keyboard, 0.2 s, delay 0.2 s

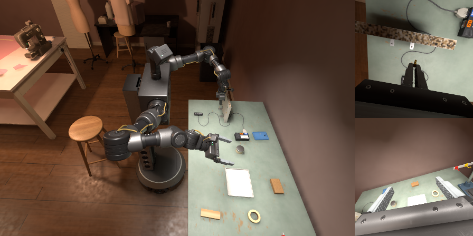R 251 736 445, 93 37 -8, -10 3 -99, 110. L 378 1063 1126, 9 100 -1, -10 0 -100, 7. Base. Camera 1247, 0 74 67, 100 0 0

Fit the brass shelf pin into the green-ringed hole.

L> d2 f1 w1 x7
